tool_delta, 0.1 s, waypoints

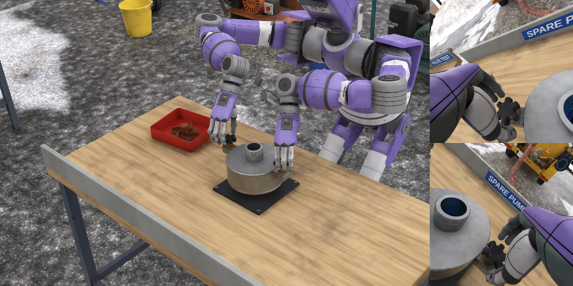R -41 1043 1616, 0 100 -1, -51 0 -86, 56, tips 15 11 124, 21 82 125, 4 82 126, -13 83 121. L 120 1044 1462, 0 100 0, 21 0 98, 54, tips 15 -12 124, 21 -81 125, 4 -81 125, -12 -81 121. Base. Camera 1200, -4 55 83, 100 8 0

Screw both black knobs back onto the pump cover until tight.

R500500506501499486488t500506500i500493500m500493500r500494500 L500501506500500491485t500493500i500508500m500508500r500508500 B500500500
